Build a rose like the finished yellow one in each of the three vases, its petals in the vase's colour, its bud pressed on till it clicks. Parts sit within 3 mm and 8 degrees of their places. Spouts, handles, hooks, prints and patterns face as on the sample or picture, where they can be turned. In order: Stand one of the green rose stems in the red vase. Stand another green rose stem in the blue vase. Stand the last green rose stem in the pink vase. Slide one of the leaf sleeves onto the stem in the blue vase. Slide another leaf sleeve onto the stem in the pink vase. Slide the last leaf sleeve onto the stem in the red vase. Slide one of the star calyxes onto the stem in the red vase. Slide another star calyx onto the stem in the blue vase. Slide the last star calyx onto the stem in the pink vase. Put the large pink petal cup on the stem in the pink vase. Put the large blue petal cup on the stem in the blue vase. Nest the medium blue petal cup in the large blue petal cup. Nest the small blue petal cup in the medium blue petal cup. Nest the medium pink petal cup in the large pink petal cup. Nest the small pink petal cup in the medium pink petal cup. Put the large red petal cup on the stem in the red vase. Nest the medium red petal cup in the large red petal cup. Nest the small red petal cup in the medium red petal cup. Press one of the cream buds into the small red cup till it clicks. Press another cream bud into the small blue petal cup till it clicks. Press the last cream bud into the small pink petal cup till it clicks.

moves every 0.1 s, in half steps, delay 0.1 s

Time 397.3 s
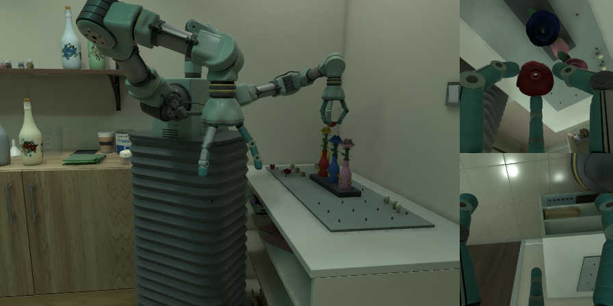C510 R497542445500600500546500589142t500418647i571541647m429541647e429464455 L608534628500600500600500500048t500531646i528484647m471483646e567496680

L505478641502516500500
L505498635500512500500
L504518612
L502532577
L500534541
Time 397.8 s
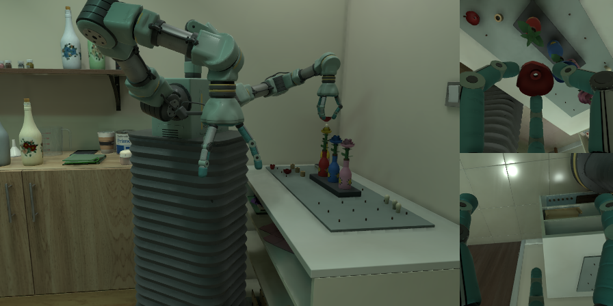C510 R497542445500600500546500589142t500418647i571541647m429541647e430464455 L609532655500600499600500491048t500531646i528484647m471483646e556497693

L500522516
hold
hold
hold
hold
hold
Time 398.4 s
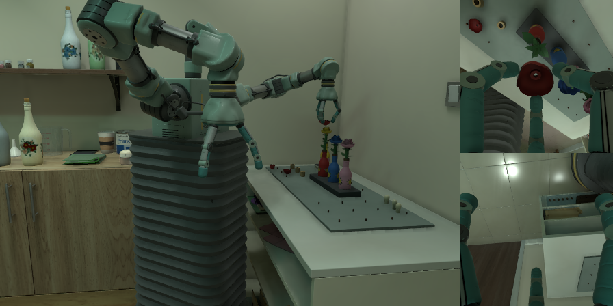C510 R497542445499600500546500589142t500418647i571541647m429541647e430464455 L609536658500600500600500490048t500531646i528484647m471483646e554500696

hold
L496496499
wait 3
L501510504
L504522507
L507536512
L507544512
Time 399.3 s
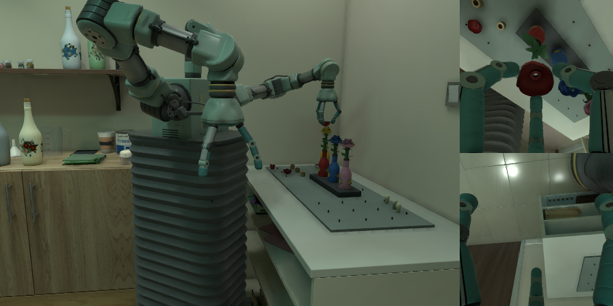C510 R497542445500600500546500589142t500418647i571541647m429541647e430464455 L610538659500600500600500490048t500531646i528484647m471483646e554500696

L506542510
L501536504
L500528502
L498524501
L498530501
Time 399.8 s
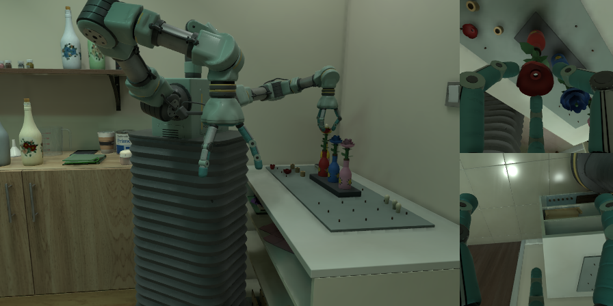C510 R497542445499600500546500589142t500418647i571541647m429541647e430464455 L611546660500600500600500490048t500531646i528484647m471483646e553504697

L498536501
L498538500
L498532500
L498520500
hold
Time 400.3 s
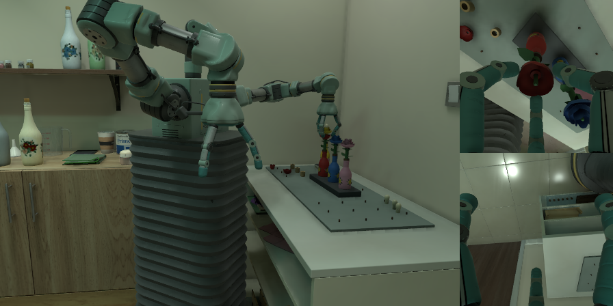C510 R497542445500600500546500589142t500418647i571541647m429541647e430464455 L611553660500600500600500490048t500531646i528484647m471483646e553506698

hold
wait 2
Lt500501500i500500499m499500500
Lt500504501i503498500m497498501
Lt500508500i507497500m494497501
Lt500509500i507496500m494497500
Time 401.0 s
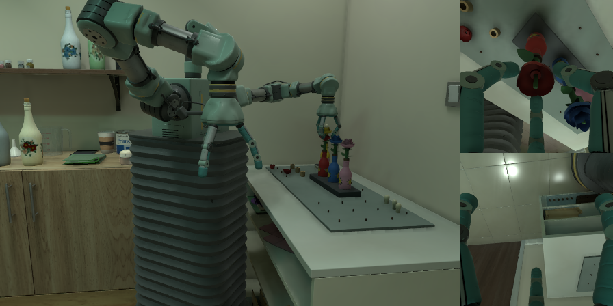C510 R497542445499600500546500589142t500418647i571541647m429541647e430464455 L611554660500600500600500490050t500532647i528483646m471483646e552506698

Lt500506500m496498500
hold
hold
Li501500500
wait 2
L496488499
L496476501
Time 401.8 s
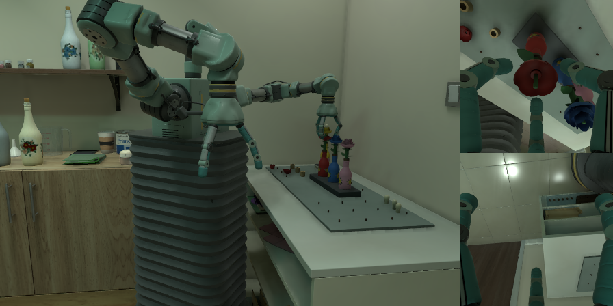C510 R497542445499600500546500589142t500418647i571541647m429541647e430464455 L611554660500600500600500490065t500541647i535480646m465480646e552506698

L491456504
L483440512500502500500
L464440528500504500500
L438456551500508500500
L418486569500510500500
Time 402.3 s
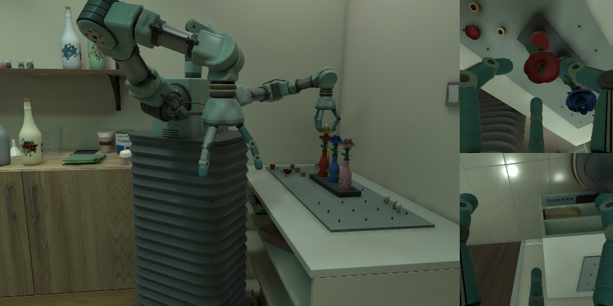C510 R497542445499600500546500589142t500418647i571541647m429541647e430464455 L608546662500600500599500489065t500541647i535480646m465480646e551505699

L405514580500512500500
L404538582500514502500
L407554578501514502500
L412566574501514502500
L418578569502514500500
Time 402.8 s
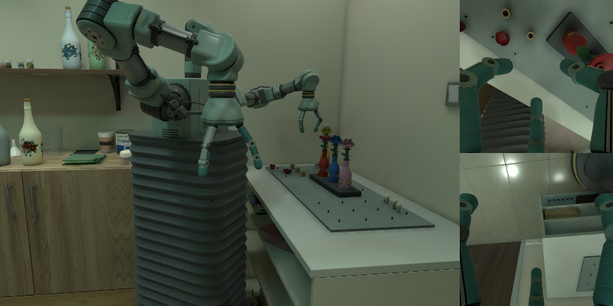C510 R497542445500600500546500589142t500418647i571541647m429541647e430464455 L590551678500600500598500480065t500541647i535480646m465480646e535514710

L423590562500514500500
L431600555500516500500
L444610546500516500500
L456618537500514500500
L467620527500512500500
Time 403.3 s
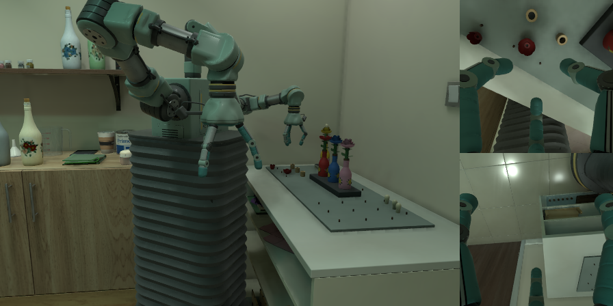C510 R497542445500600500546500589142t500418647i571541647m429541647e430464455 L577570690500600500595500470065t500541647i535480646m465480646e515524716

L475618517500510500500e463542499
L483604510e476540496
L490582506e487536495
L495552503
L498526501
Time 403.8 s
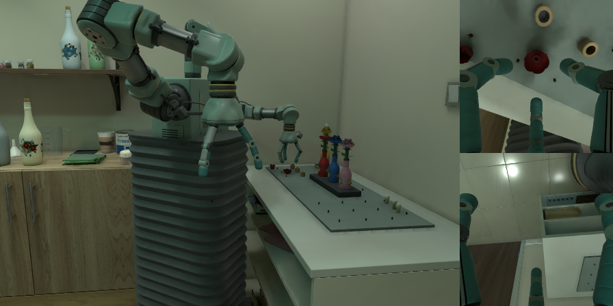C510 R497542445499600500546500589142t500418647i571541647m429541647e430464455 L573592693499600500594501465065t500541647i535480646m465480646e507532717

hold
L498500500
hold
hold
L498510500t500495500i496502500m504502500
L500522500
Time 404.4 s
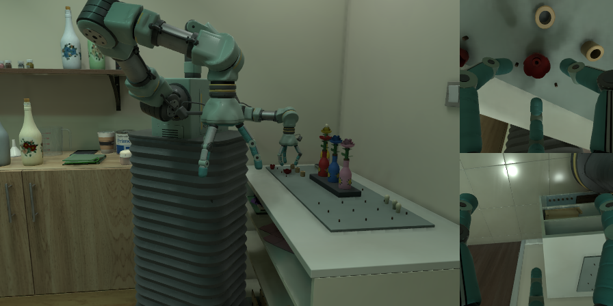C510 R497542445499600500546500589142t500418647i571541647m429541647e430464455 L573594693500600500594500465065t500541647i535480646m465480646e507533716

L500534502500502500500t500495500i496502500m504502500e504496501
L500538502t500498500i499501500m501501500e506498499
L498534500t500499500i499501500m501501500e506498499
L498528500i499501500
L498516500
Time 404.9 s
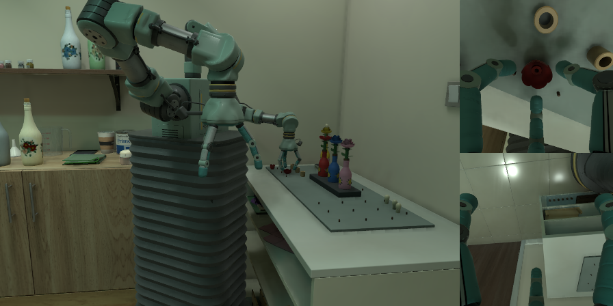C510 R497542445499600500546500589142t500418647i571541647m429541647e430464455 L573601693499600500593501464056t500535647i532482646m469482646e507533716

hold
hold
L498498500
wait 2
Lt500495500i493504500m507504500
Li491505500m509505500
Lt500495500i496502500m504502500
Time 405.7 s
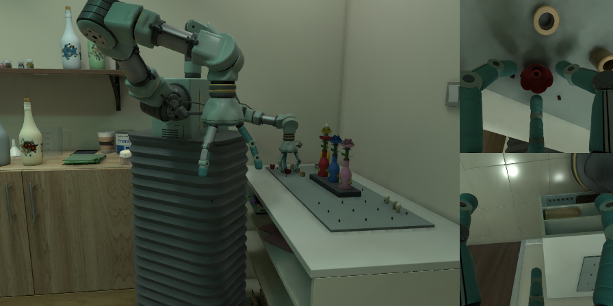C510 R497542445500600500546500589142t500418647i571541647m429541647e430464455 L573603693500600500593500464052t500534647i530483646m471483646e507534716

Lt500495500i496502500m504502500
Lt500498499i498501499m502501499
Lt500496499i493504498m507504498
Lt500495498i491505497m509505497
hold
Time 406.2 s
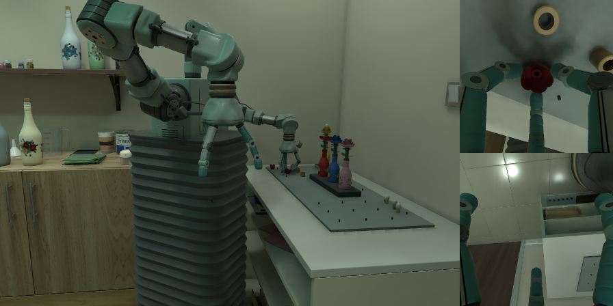C510 R497542445499600500546500589142t500418647i571541647m429541647e430464455 L573603693500600500593500464039t500528646i524487646m476487646e507534716

hold
Li492503497
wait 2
L498488500
L500474500
L506450493500498500500
L513428487500496500500
L525406473500490500500e535470500
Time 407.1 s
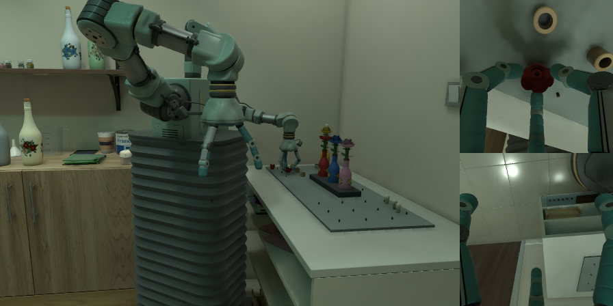C510 R497542445499600500546500589142t500418647i571541647m429541647e430464455 L573600693500600500593500465039t500528646i524487646m476487646e508532716

L538388462500482500500e552466496
L549378452500476500500e570462490
L558374446500472500500e584452485
L561376443500470500500e592448479
L564378441500468500500
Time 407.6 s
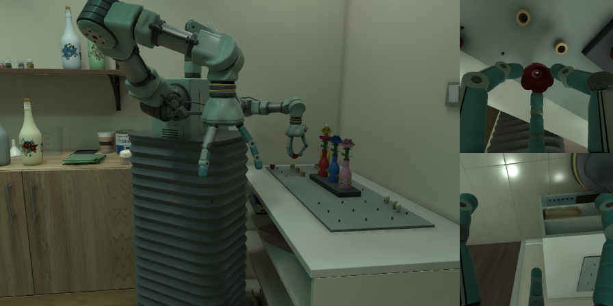C510 R497542445499600500546500589142t500418647i571541647m429541647e430464455 L581579686500600500597500476039t500528646i524487646m476487646e518525715

L564378439500468500500
L564380437500468500500
L567382436500468500500
L569384434500470500500
L570388432500472500500
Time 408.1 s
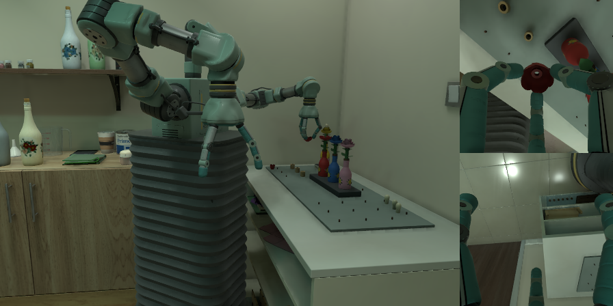C510 R497542445499600500546500589142t500418647i571541647m429541647e430464455 L594555674500600500600500498039t500528646i524487646m476487646e536514709

L572396431500476500500
L563422437500482500500
L549460452e553458451
L530492470500494498500e529478472
L513504487
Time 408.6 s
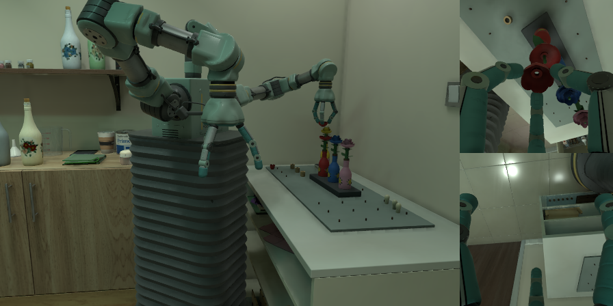C510 R497542445499600500546500589142t500418647i571541647m429541647e430464455 L608537661499600500599501514039t500528646i524487646m476487646e553501697

hold
hold
hold
hold
L500510502
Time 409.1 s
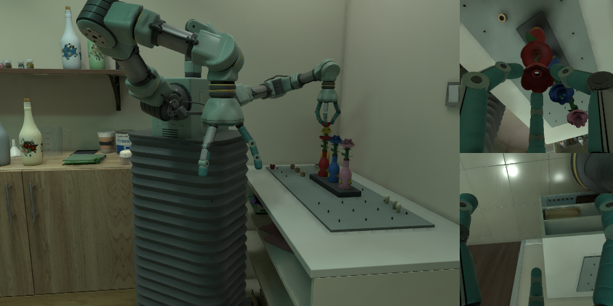C510 R497542445500600500546500589142t500418647i571541647m429541647e430463455 L610538659500600500599500515039t500528646i524487646m476487646e554500696

L499522506500498498500
L498534508
L498536508
L497532503
L498528501
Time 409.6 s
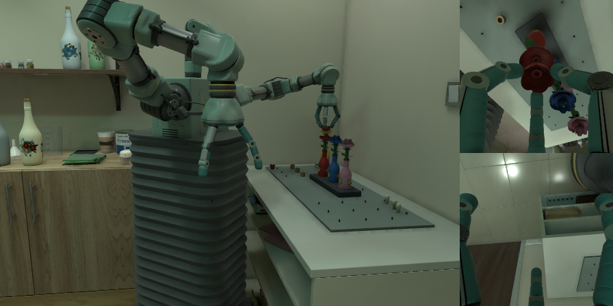C510 R497542445499600500546500589142t500418647i571541647m429541647e430463455 L611544660501600501599499516039t500528646i524487646m476487646e553502697

L498528500
L498530500
L498530500
L498526501
L496518501
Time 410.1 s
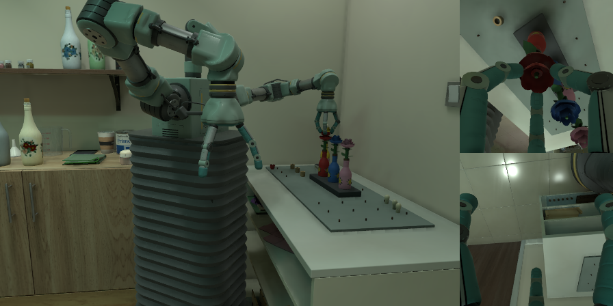C510 R497542445499600500546500589142t500418647i571541647m429541647e430463455 L611550660501600501599499516039t500528646i524487646m476487646e553505698

hold
hold
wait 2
Lt500498500i496502499m504502499
Lt500501500i499500500m501500500
Lt500501500i501499500m499499500
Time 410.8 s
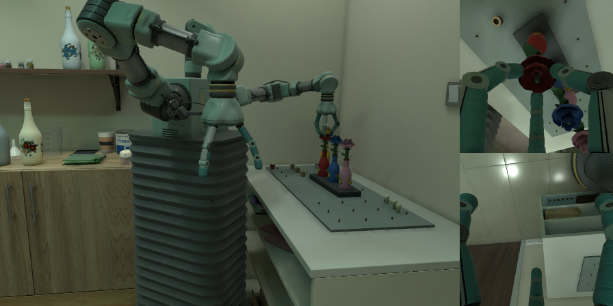C510 R497542445500600500546500589142t500418647i571541647m429541647e430463455 L610552660501600501599499516039t500528646i524487646m476487646e552506698

L498496500t500503500i502499500m498499500
Lt500504500i503498500m497498500
Li503498500m497498500
Li503498500m497498500
Lt500501500i502498500m498498500
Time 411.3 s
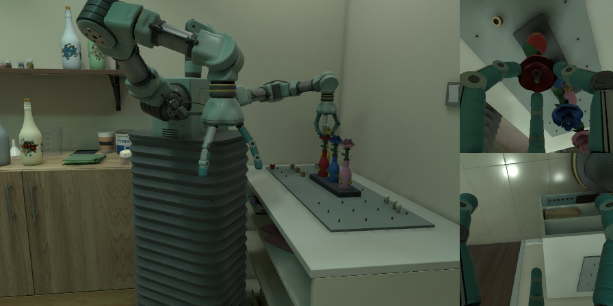C510 R497542445499600500546500589142t500418647i571541647m429541647e430463455 L611552660501600501599499516047t500533647i527485647m473485647e552506698

hold
Li501499500
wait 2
L498490501
L496476501
L487466513
L470466530500498500500
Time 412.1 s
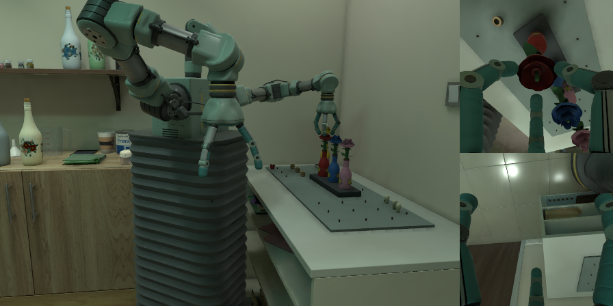C510 R497542445499600500546500589142t500418647i571541647m429541647e430463455 L610550660501600501599499516051t500533647i529483647m471483647e552505698

L448480553500494500500
L429500573500488500500
L417520587500482500500
L412536594500478500500
L412544594500476500500e399560552
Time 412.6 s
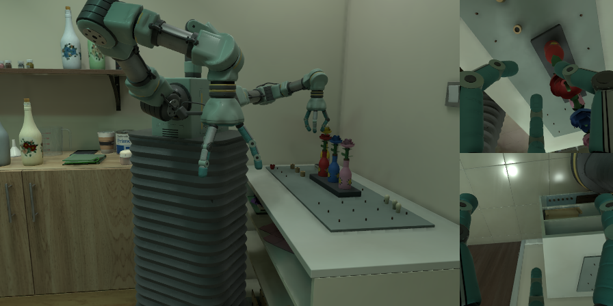C510 R497542445500600500546500589142t500418647i571541647m429541647e430463455 L599549672501600501597499522051t500533647i529483647m471483647e543509705

L412550592500476502500e398550547
L412552590500476502500e396542541
L412554590500474502500e391534535
L414556590500474500500e388524531
L414560590500474500500e387520524
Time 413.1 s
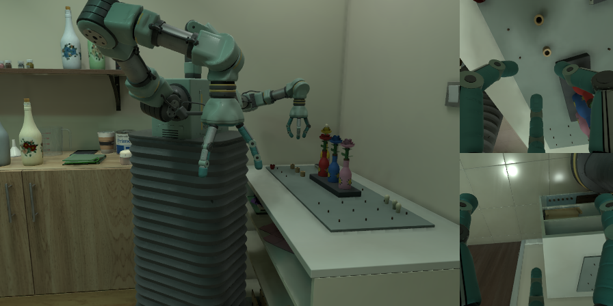C510 R497542445500600500546500589142t500418647i571541647m429541647e430464456 L582560691500600500592500539051t500533647i529483647m471483647e521519715

L417564589500474500500e391524517
L418568585500474500500e395534510
L421574582500474500500e407540502
L425582579500476500500e410546497
L432588570500478500500e424548492
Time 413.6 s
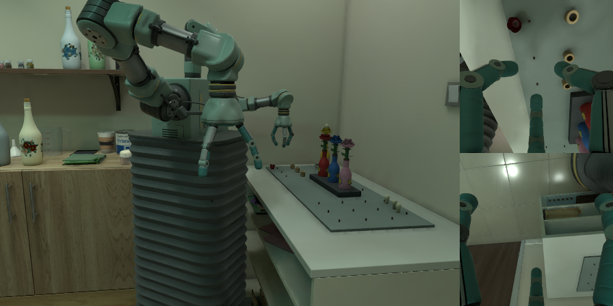C510 R497542445500600500546500589142t500418647i571541647m429541647e430464455 L566574708500600500584500555051t500533647i529483647m471483647e499525719

L442594560500482500500e437548489
L457588543500488500500e456548487
L473574526e476534490
L487550513e487518495
Le494504499
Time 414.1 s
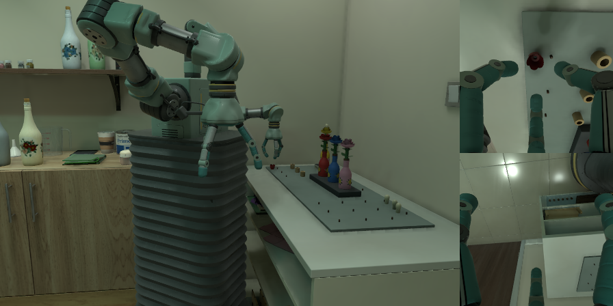C510 R497542445500600500546500589142t500418647i571541647m429541647e430464455 L557591718500600499578500563051t500533647i529483647m471483647e487534717

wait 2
L498498500
hold
L498500500t500496500i496502500m504502500
L498510500t500495500m505503500
L498522500i495502500
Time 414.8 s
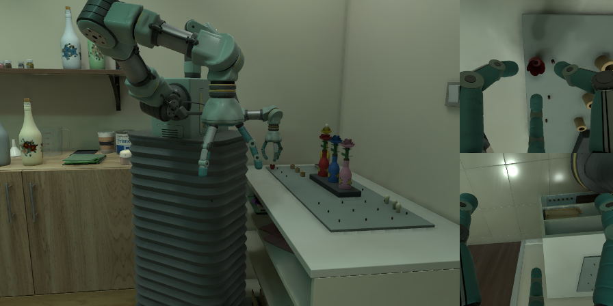C510 R497542445499600500546500589142t500418647i571541647m429541647e430464455 L556594719500600500578500563050t500533647i529484647m472484647e486535716

L498534500t500497499i496502499m504502499
L498536500t500499500i498501500m501500500
L498534500e502508499
L498528500e502500500
L498518501
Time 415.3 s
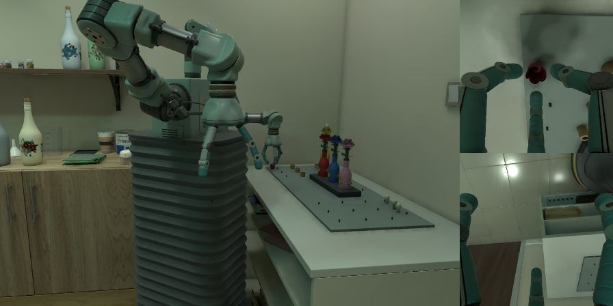C510 R497542445499600500546500589142t500418647i571541647m429541647e430464455 L556600718500600500578500563040t500528646i524486646m476486647e486538716

hold
hold
L498498500
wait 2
Lt500492500i496503500m505503500
Lt500490500
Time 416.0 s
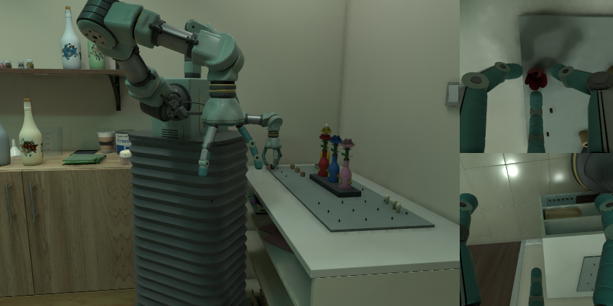C510 R497542445500600500546500589142t500418647i571541647m429541647e430464455 L556603719500600500578500563040t500528647i524486647m476486647e486537716

Lt500495500i496503500m505503500
Lt500496500i495503500m505503500
hold
Lt500498499i497501498m503502498
Lt500495497i493504496m507504496
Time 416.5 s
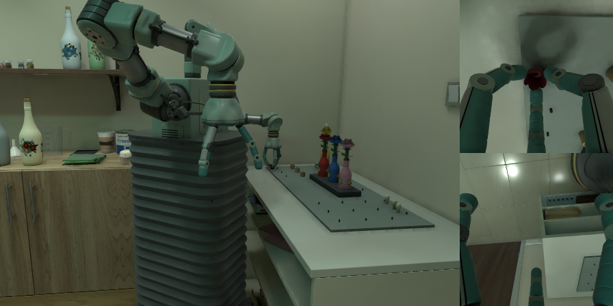C510 R497542445499600500546500589142t500418647i571541647m429541647e430464455 L556603718500600500578500563026t500520647i519489647m481489648e486537716

Lt500494497i492504496m509505495
hold
hold
Lm508504497
hold
L498488500
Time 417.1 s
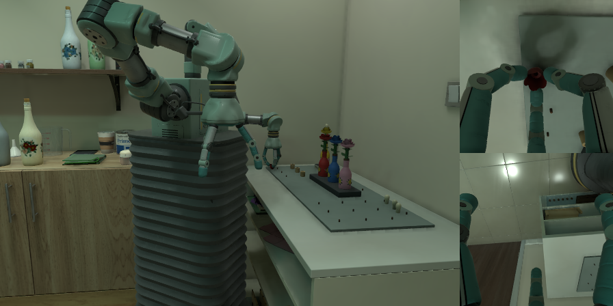C510 R497542445499600500546500589142t500418647i571541647m429541647e430464455 L556603719500600500578500563025t500519646i519490646m482490646e486537716

L498474500
L503452495
L512432486
L525414471500504500500e528460511
L537400456500508500500e545456511
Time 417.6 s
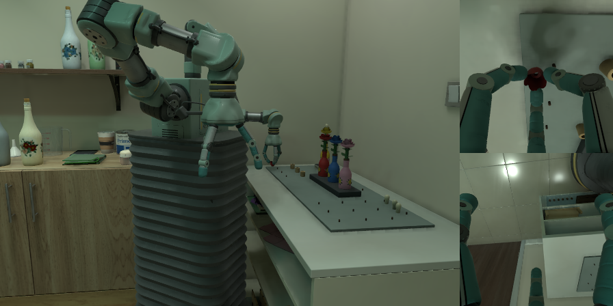C510 R497542445500600500546500589142t500418647i571541647m429541647e430464455 L557597718500600500578500563025t500519646i519490646m482490646e487534717

L551394440500512500500e559454510
L560396430500514500500e574454508
L568402424500516500500e590452503
L571406418500516500500e599456497
L574410415500518500500e605454492
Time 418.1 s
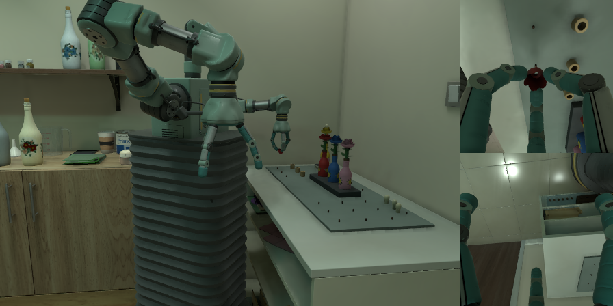C510 R497542445499600500546500589142t500418647i571541647m429541647e430464455 L567577707500600500582500557025t500519646i519490646m482490646e498525719

L576414413500518502500m509503497e610458485
L577418412500518502500e614460478
L579420412500518500500
L579420410500516500500
L579422410500516500500
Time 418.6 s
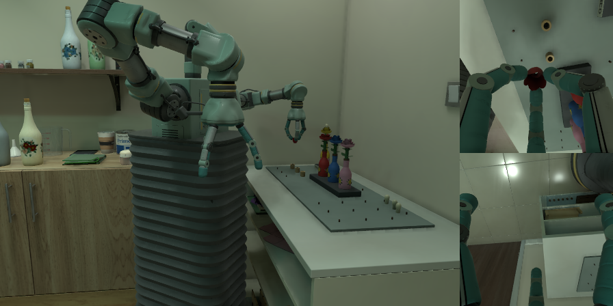C510 R497542445499600500546500589142t500418647i571541647m429541647e430464455 L583560690500600500589500546025t500519646i519490646m482489647e520516716

L580424408500516500500
L582426407498518500500
L582430409498516500500
L579434410500512498500
L568448422500508498500
